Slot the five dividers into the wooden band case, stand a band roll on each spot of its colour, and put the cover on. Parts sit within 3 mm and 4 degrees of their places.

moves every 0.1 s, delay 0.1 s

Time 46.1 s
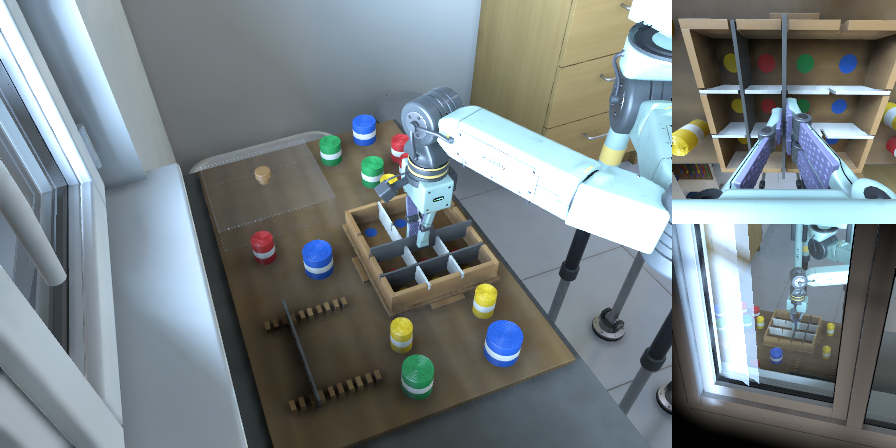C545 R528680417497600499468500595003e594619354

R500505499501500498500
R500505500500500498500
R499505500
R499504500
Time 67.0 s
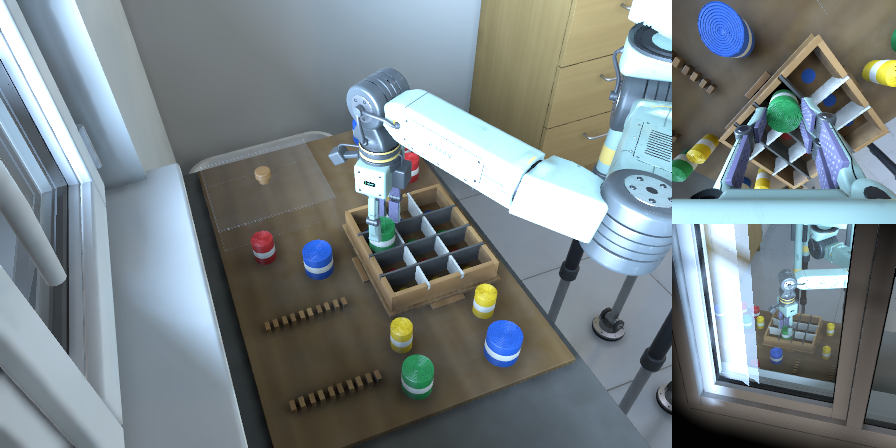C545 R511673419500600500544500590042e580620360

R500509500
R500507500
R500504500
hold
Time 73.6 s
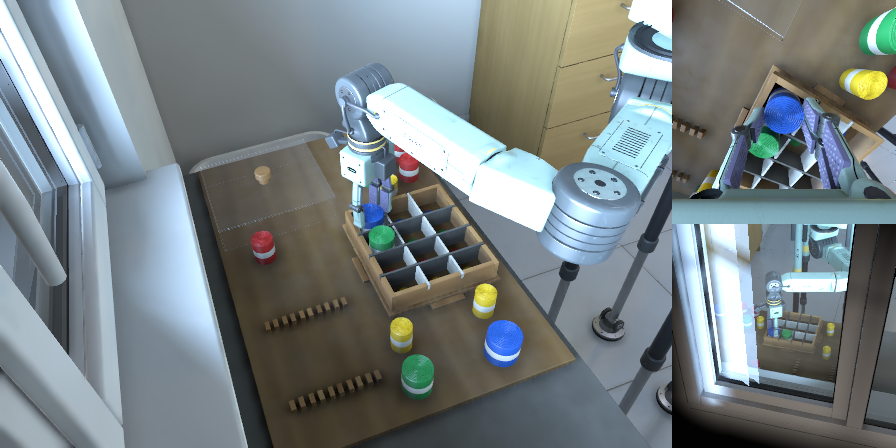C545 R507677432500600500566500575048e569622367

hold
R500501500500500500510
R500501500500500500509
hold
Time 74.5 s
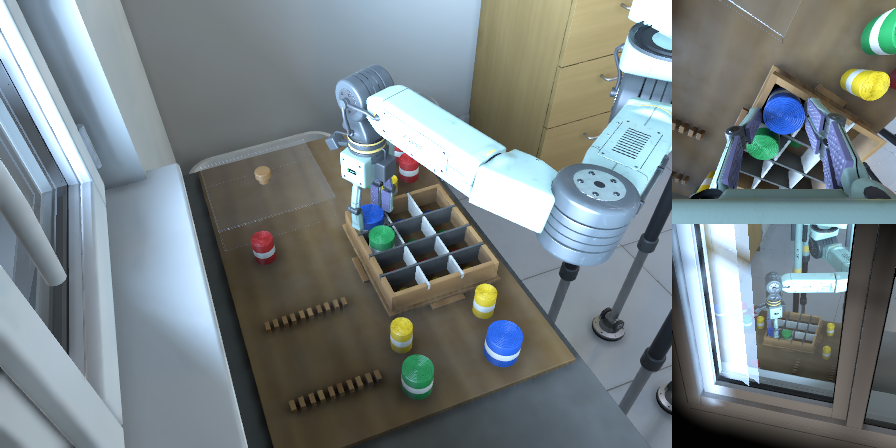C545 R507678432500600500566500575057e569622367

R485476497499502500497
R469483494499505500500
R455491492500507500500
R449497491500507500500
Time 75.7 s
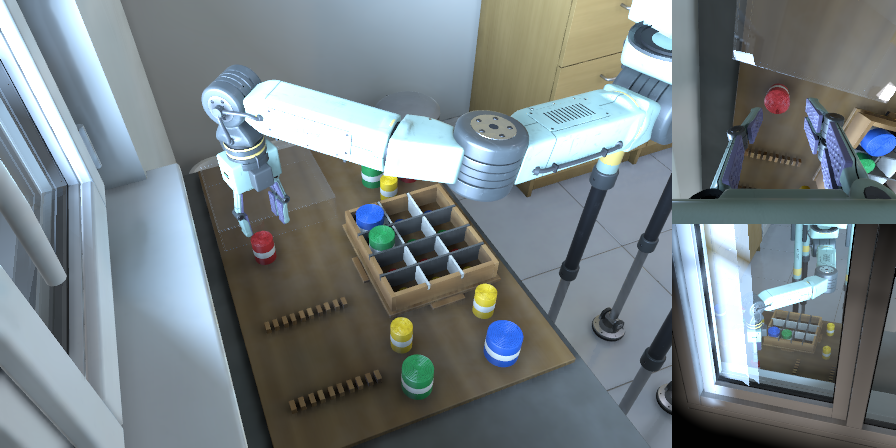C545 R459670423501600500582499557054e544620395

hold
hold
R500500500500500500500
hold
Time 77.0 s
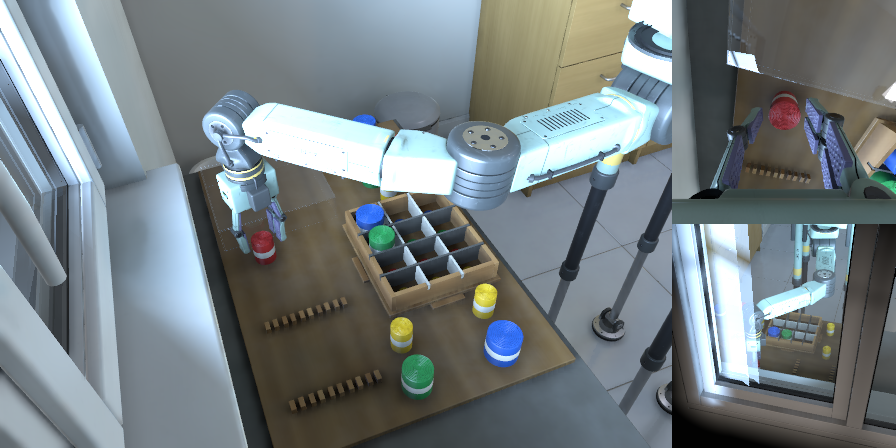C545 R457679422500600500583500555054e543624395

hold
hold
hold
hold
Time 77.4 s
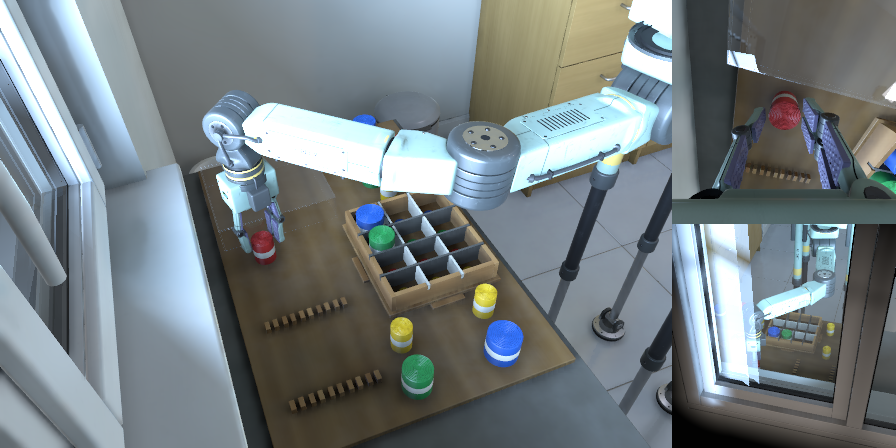C545 R457679422500600500583500555043e543624395

hold
hold
hold
hold
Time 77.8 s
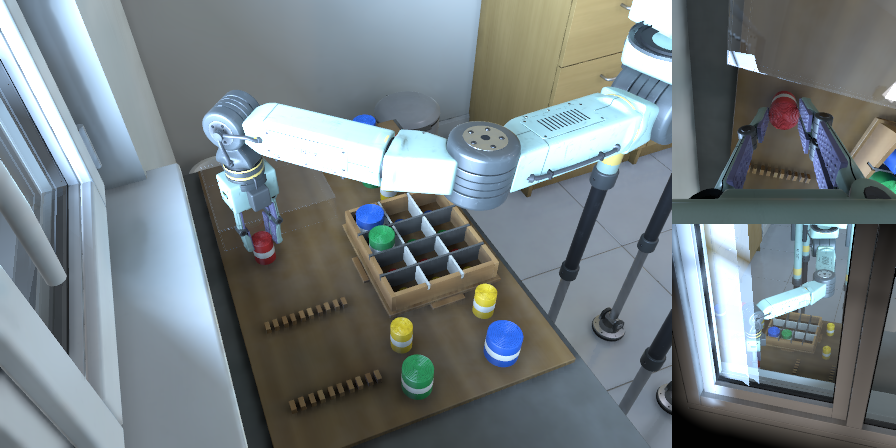C545 R457679422500600500583500555037e543624395

hold
R500487500
R501472500
R503462500
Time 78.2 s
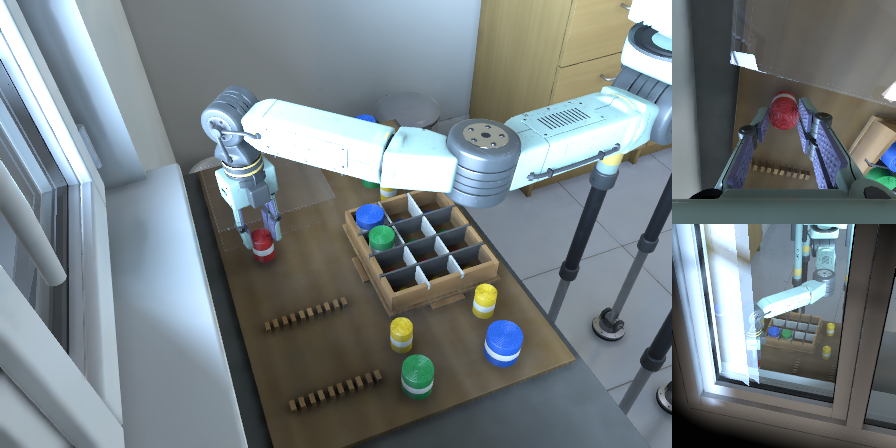C545 R457676422500600500583500556037e543623395

R508460498500501500500
R521469493500503500500
R536481489e524494464
R546491486501503499500
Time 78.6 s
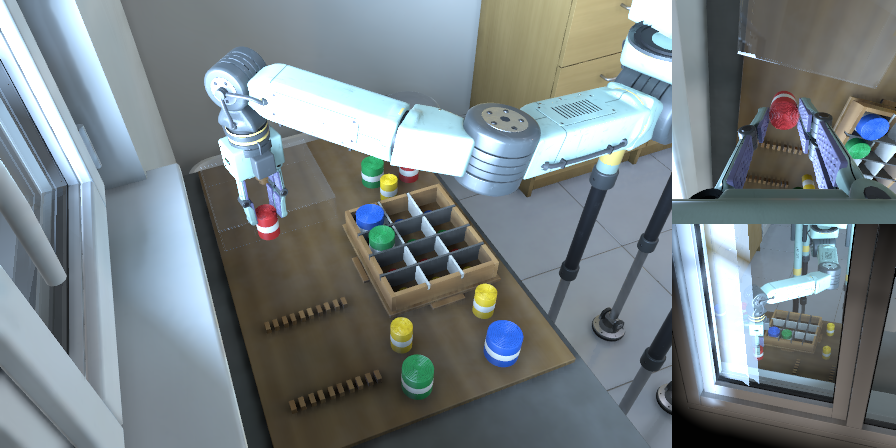C545 R464661421499600499585501553037e547615392

R550498484501503499500
R551501484501503499500
R553501485500503498500
R553500485500503498500e542493468
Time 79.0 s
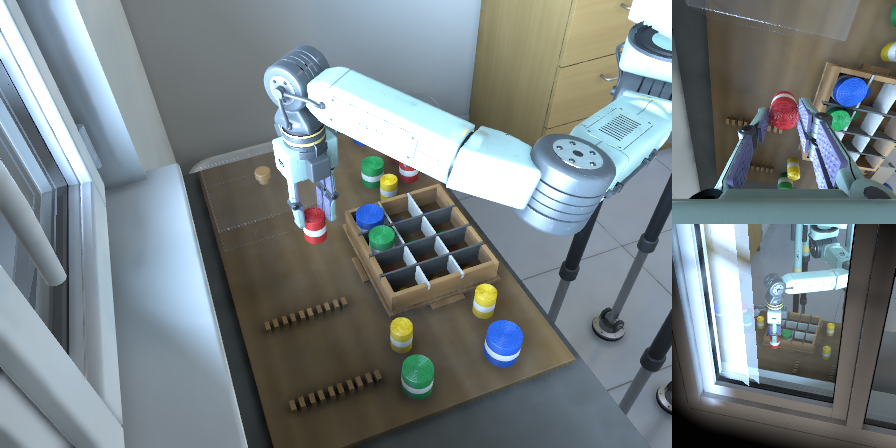C545 R486660414498600500587502549037e562615373

R553500484501503499500e544487472
R551500484501503498500e544492475
R547502486500503498500
R533507490500502499500
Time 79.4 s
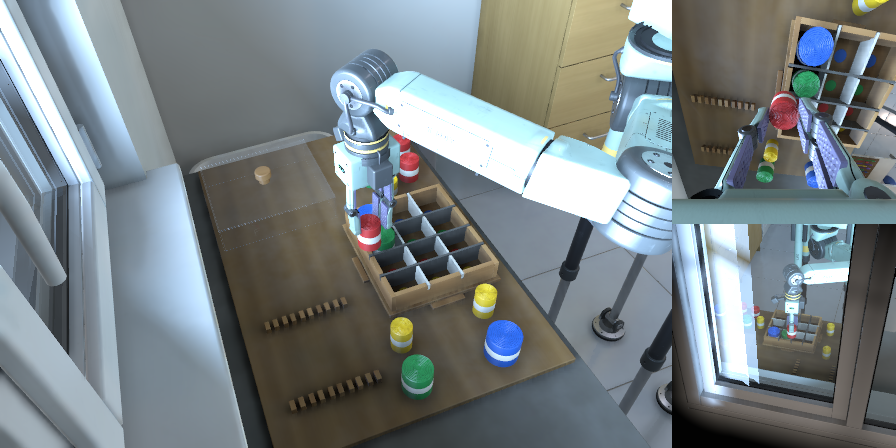C545 R508660408499600500589501545037e582612361

R519511495
R508509498
hold
hold
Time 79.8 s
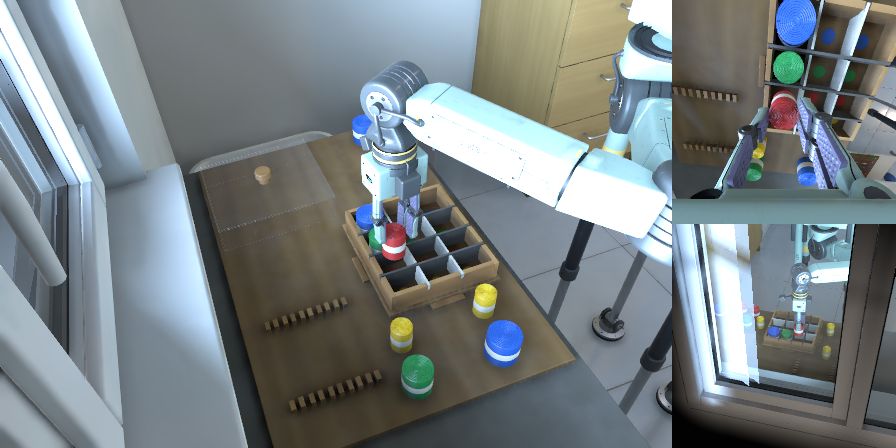C545 R516663406500600500590500544037e590614357

hold
R500507500
R500514500
R500518500
R500520500
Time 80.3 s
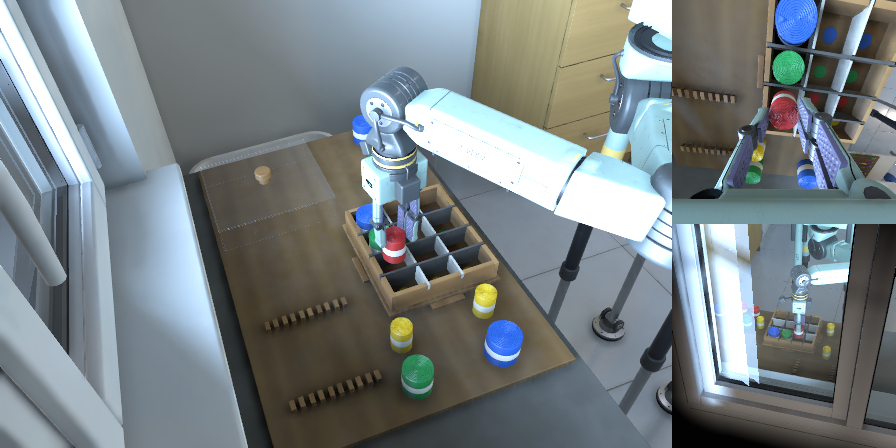C545 R516666406500600500590500544037e590615356

R500520500
R500519500
R501514500
R501510500
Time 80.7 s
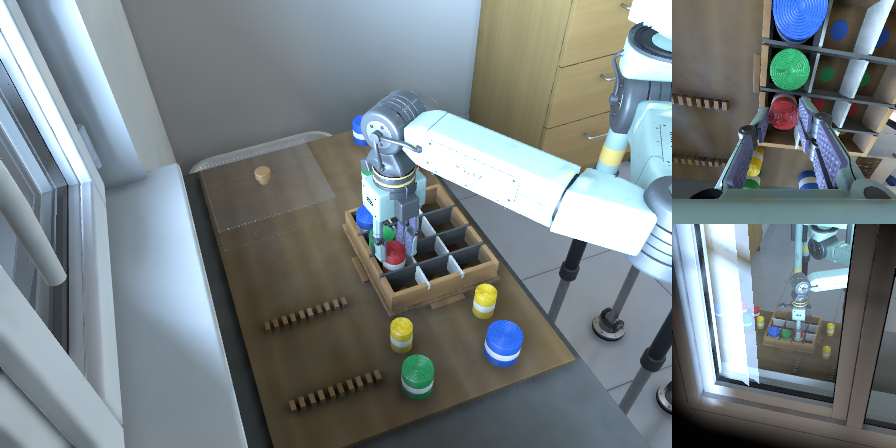C545 R516675406500600500590500544037e590619356

R500505500
hold
hold
R499501500500500500510
R500501500500500500508
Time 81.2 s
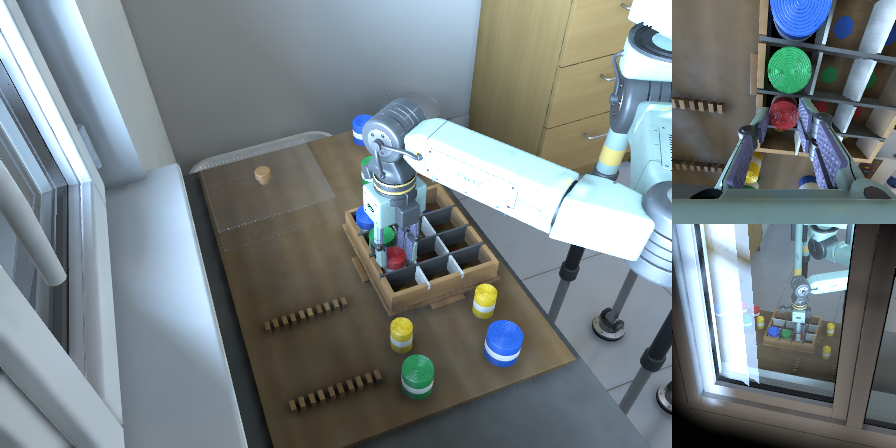C545 R516677406500600500590500544037e590620355

hold
hold
R500493498
R499482496
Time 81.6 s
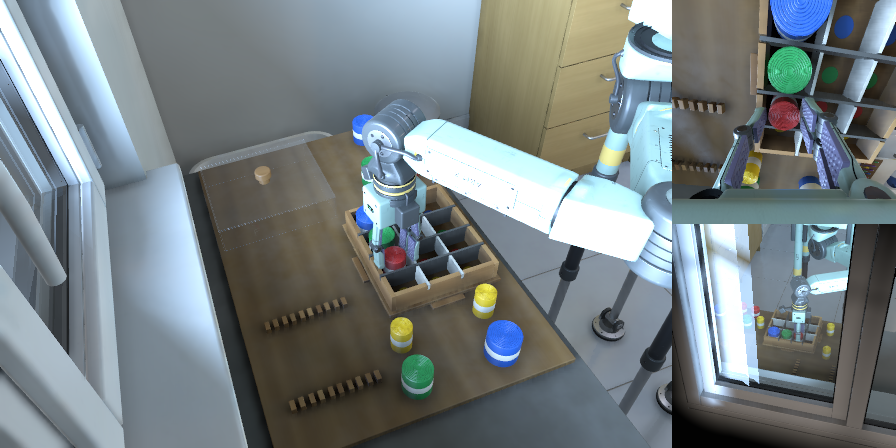C545 R516678406500600500590500544045e590621355

R499477486500500500503
R500482471
R499490459
R499497452
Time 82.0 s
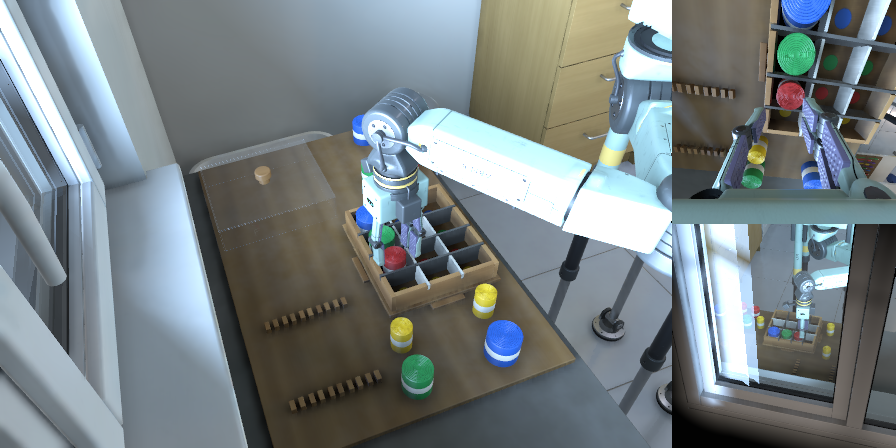C545 R516670400500600500590500544048e594617355

R499500451
R499500452500500500500
R499503461
R499507475
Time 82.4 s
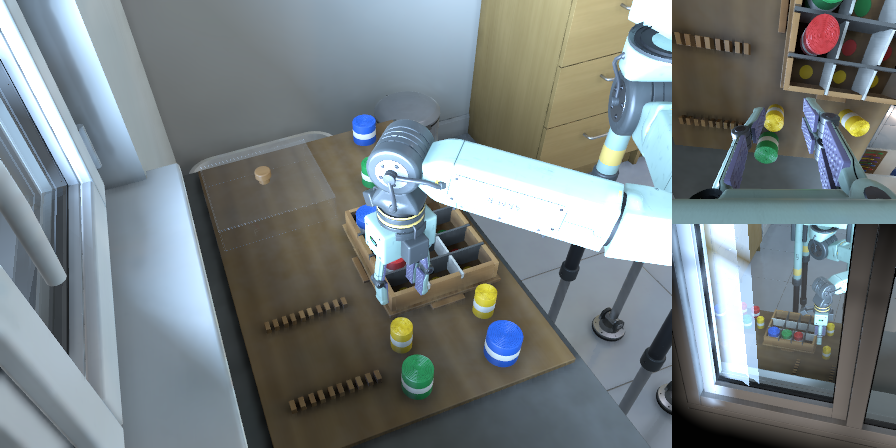C545 R516669379500600501590500544048e601618352

R499508488
R500504495
hold
hold
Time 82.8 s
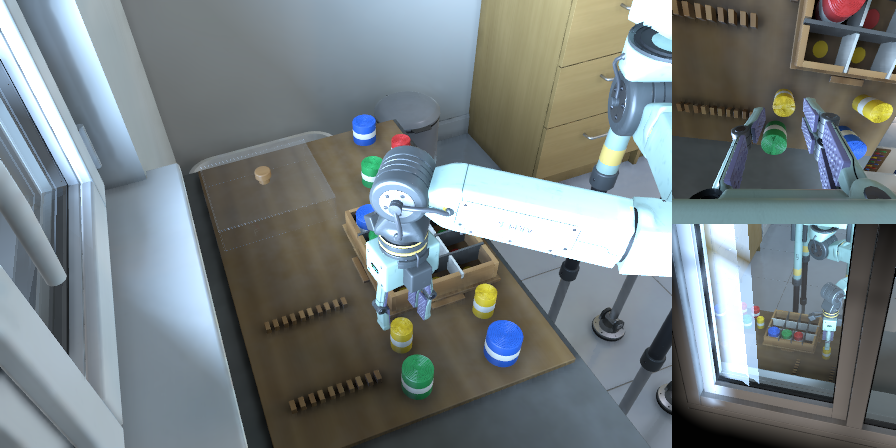C545 R516671371500600500590500544048e603620352

hold
R499509501
R499518501
R500520500
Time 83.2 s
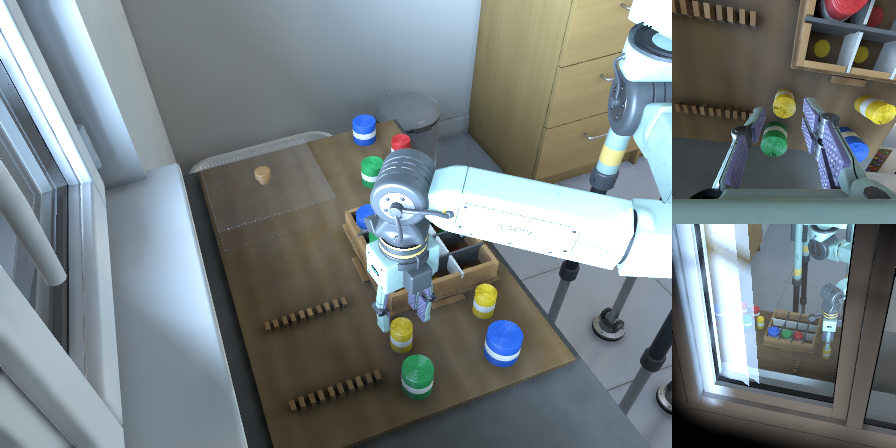C545 R516674372500600500590500544048e603621352

R500516500
R500509500
hold
hold
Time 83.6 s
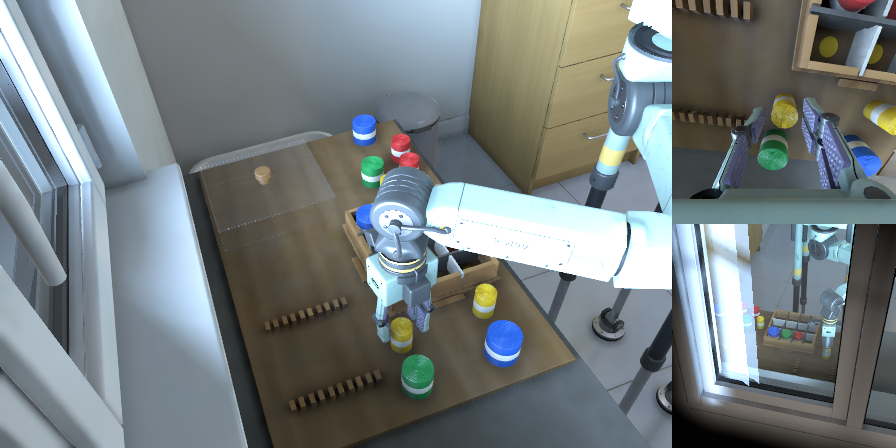C545 R516679372500600500590500544048e603624351

R500499500500500500474
hold
R500500500
hold
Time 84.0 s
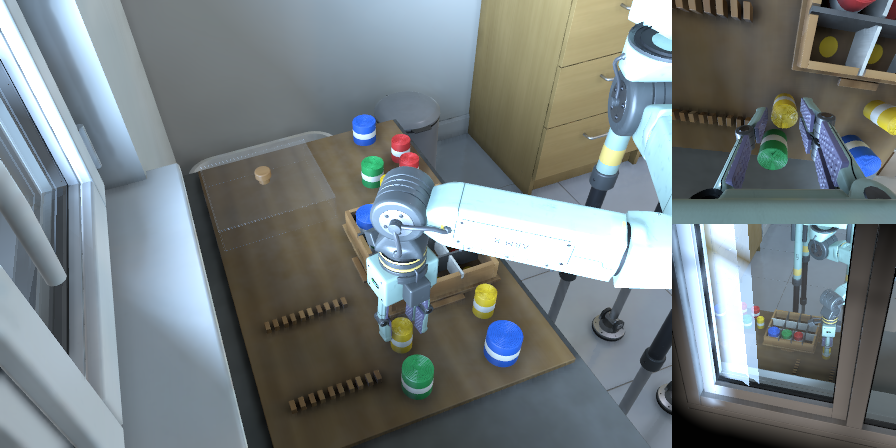C545 R516679372500600500590500544037e603624351

hold
hold
hold
hold
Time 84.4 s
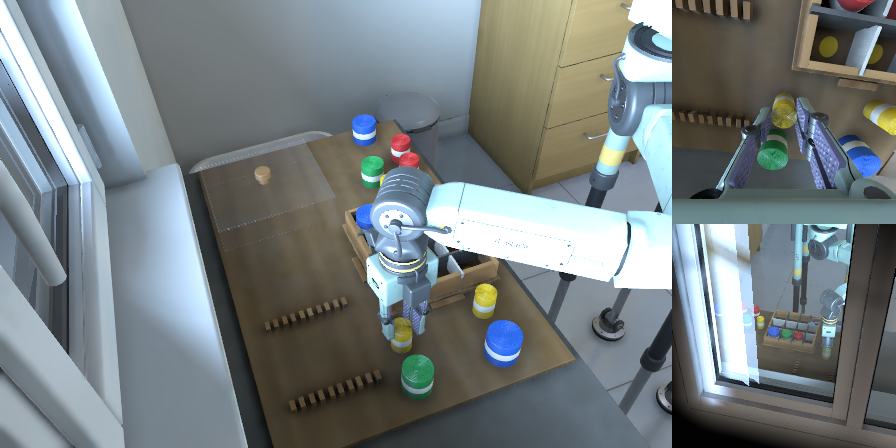C545 R516679372500600500590500544030e603624351

hold
hold
R500487500
R500473500
R501463502
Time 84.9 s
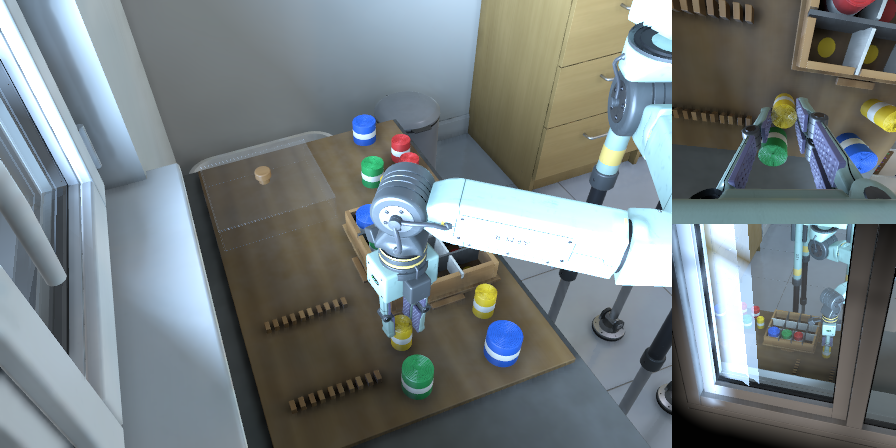C545 R516676372500600500590500544030e603623351

R501461508
R503468522
R507480537
R508492544e492496503
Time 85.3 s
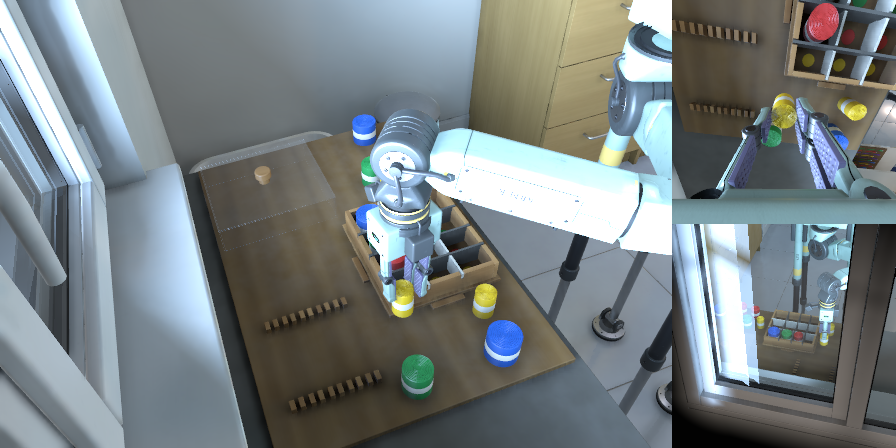C545 R517661378500600500590500544030e603615353

R508499544
R506507532
R503511518
R501508507
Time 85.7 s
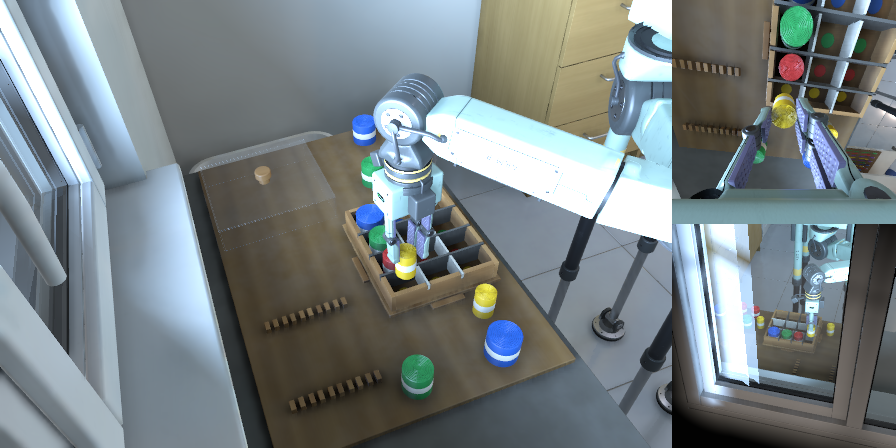C545 R519662395500600499590500544030e599613354

hold
R500500500
hold
R500501500
R500507500
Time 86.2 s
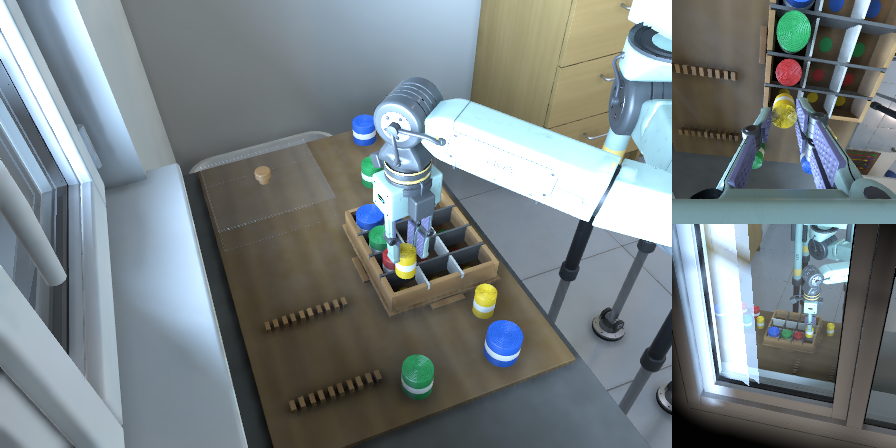C545 R519663396500600500590500544030e599614354

R500513501
R500518501
R500520500
R500520499
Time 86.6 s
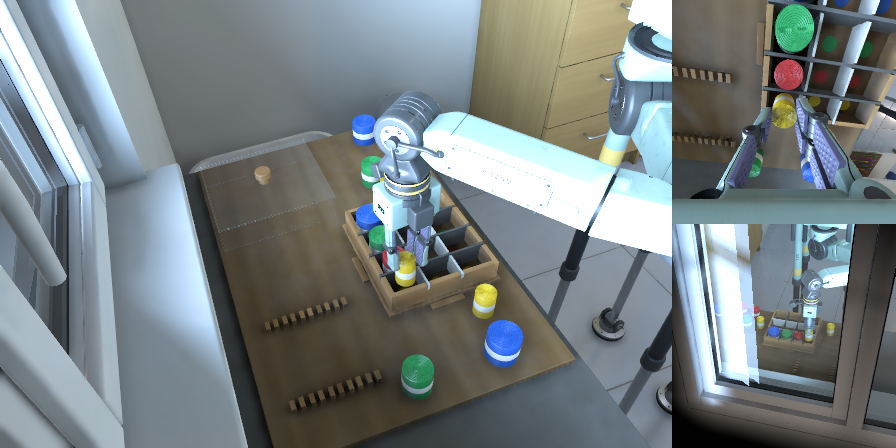C545 R519669396500600500590500544030e598617353

R500519500
R500515500
R501510500
hold
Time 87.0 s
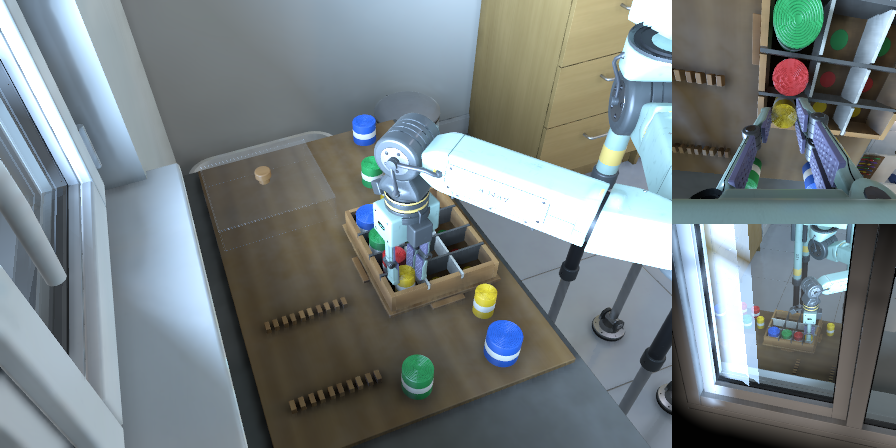C545 R519677396500600500590500544030e599621353

R500501500
hold
hold
R499501500500500500510
R499501500500500500509
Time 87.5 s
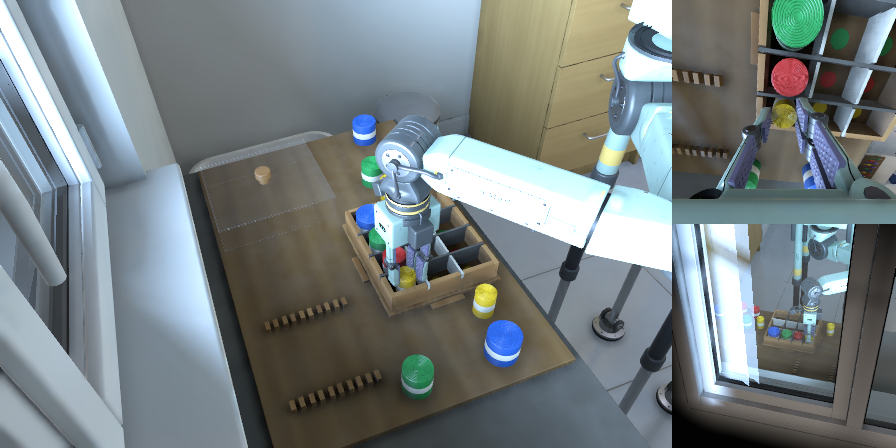C545 R520677396500600500590500544030e599621353

hold
hold
R500494499
R500483497
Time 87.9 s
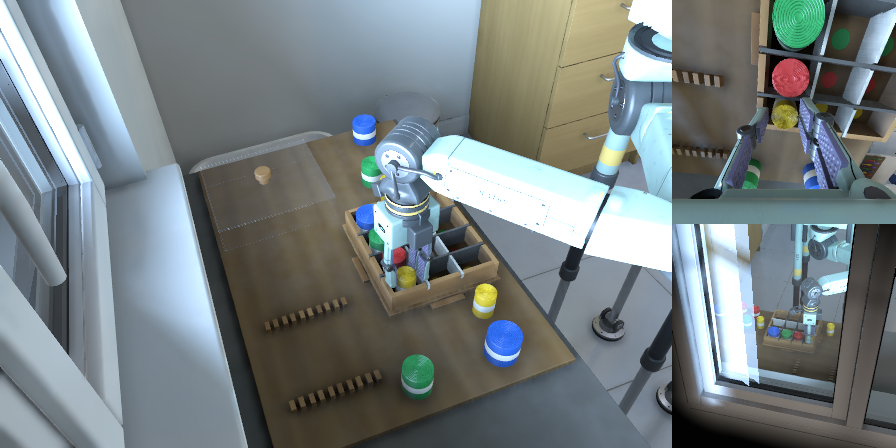C545 R519677396500600500590500544039e599621353

R500478488500499500521
R500482475500496500500
R500488462500493500500
R500496455500492499500
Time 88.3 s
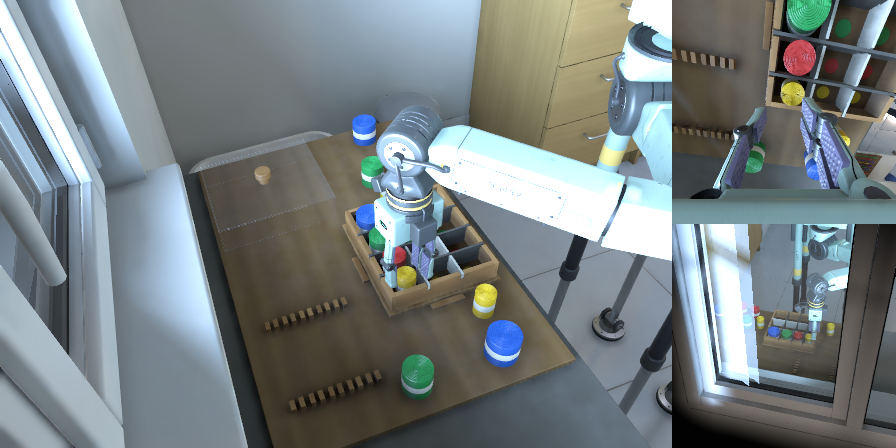C545 R519669388500600500588500548048e601618352

R499499452500492500500
R499501450500491500500
R500501454500492500500
R499500456499492500500
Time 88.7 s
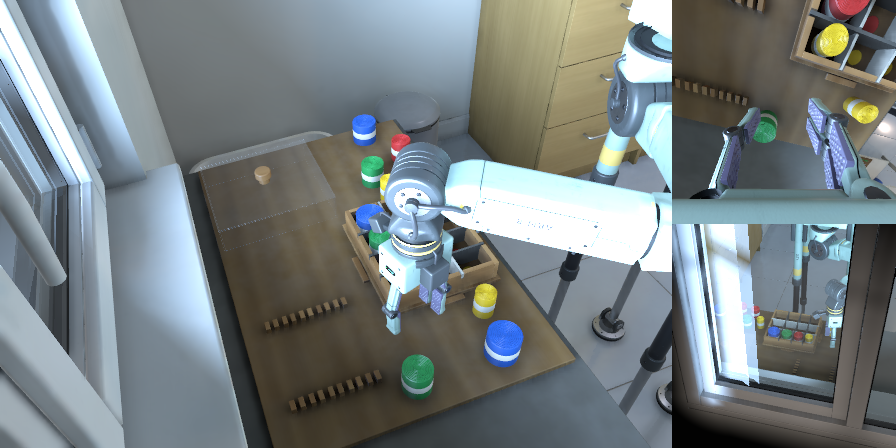C545 R520669369500600501582499558060e607618351

R499502464499493500500
R500507477499495500500
R500508490
R499504496
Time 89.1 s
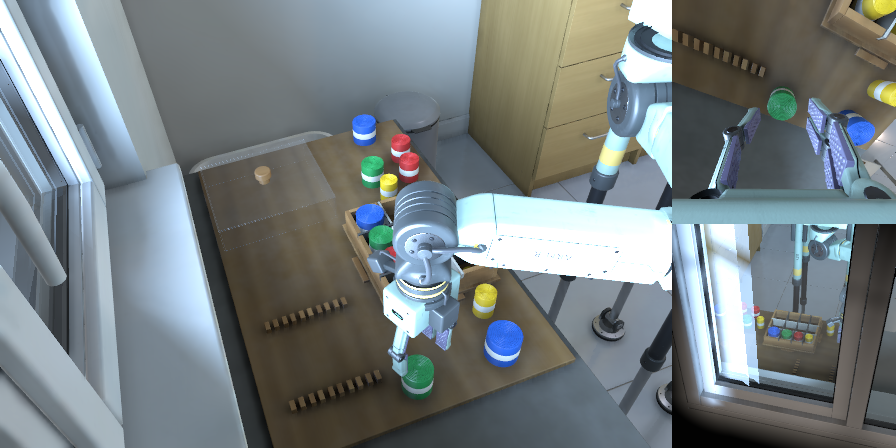C545 R520671354500600501575499566060e609619351

hold
hold
hold
R500509500
R500518500
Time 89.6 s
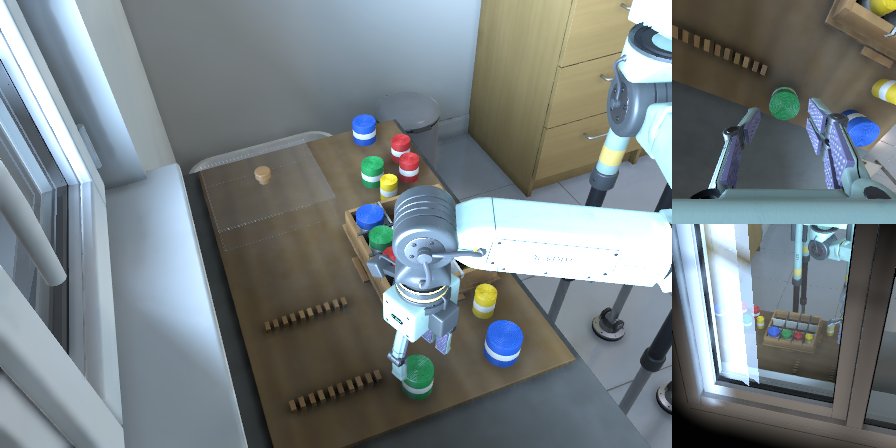C545 R520671353500600500575500566060e609619351

R501520501500499500500
R501516500
R500509500
hold
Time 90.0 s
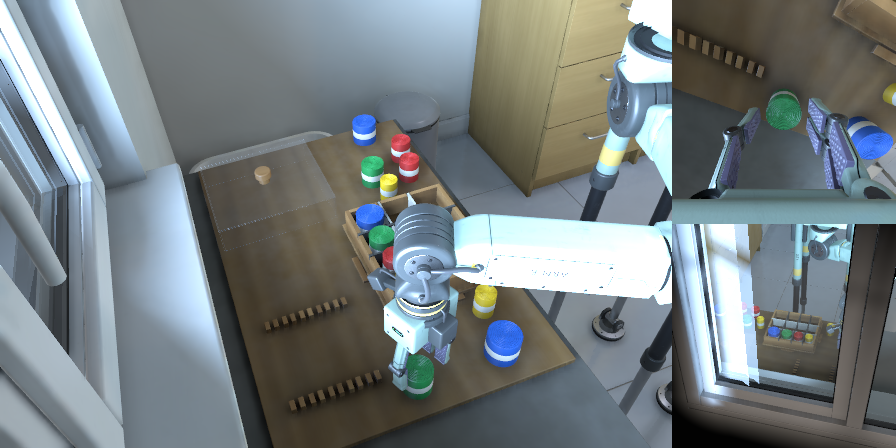C545 R520679353500600500575500566060e610623350

hold
R500500500500500500474
hold
hold
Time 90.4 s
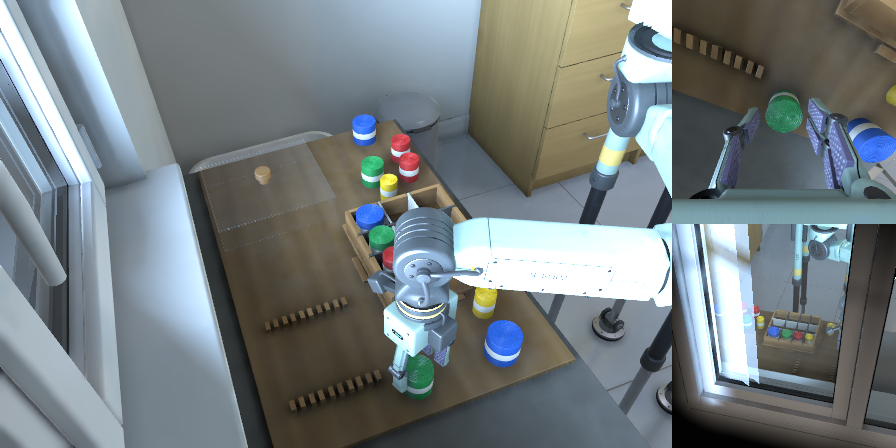C545 R520679353500600500575500566058e610623350

hold
hold
hold
hold
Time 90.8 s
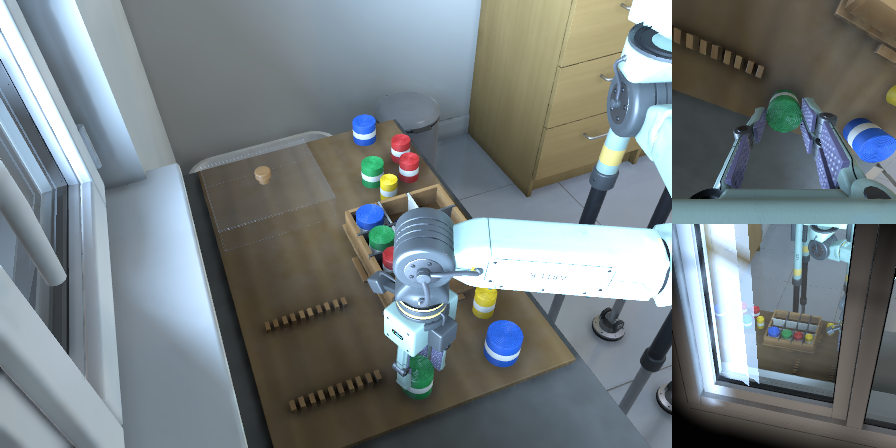C545 R520679353500600500575500566043e610623350

hold
hold
hold
R500487500
R500473500
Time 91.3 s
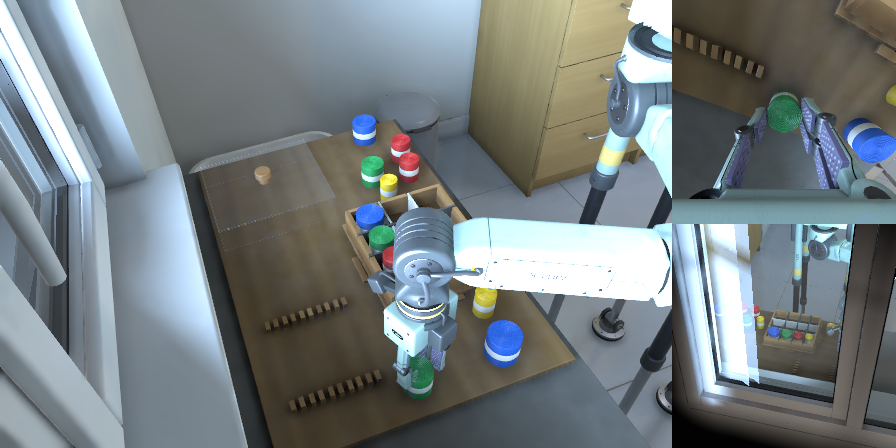C545 R520679353500600500575500566042e610623350

R500463502500499500500
R501461507500498500500
R502469521500497500500
R504480536500496500500
